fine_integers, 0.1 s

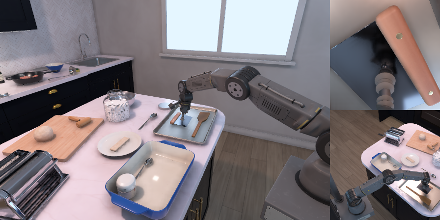R 717 -94 11, 10 4 -99, 99 5 10, 40. Base. Camera 103 678 542, 63 -65 -43, -72 -69 -2
71747,-9436,1123,21284,22492,1513,4000,0,0,0

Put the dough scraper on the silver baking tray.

71652,-9331,3523,20997,22406,1665,4000,-5,18,2
